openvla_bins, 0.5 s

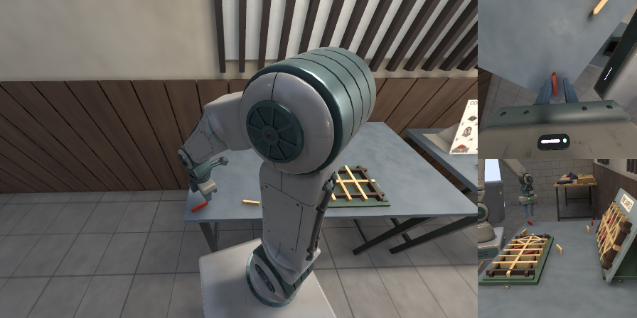R -123 138 620, 0 69 73, 60 58 -55, 24. Base. Camera 622, 0 -69 -73

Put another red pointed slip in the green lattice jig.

108 140 127 128 131 131 55 128 128 128
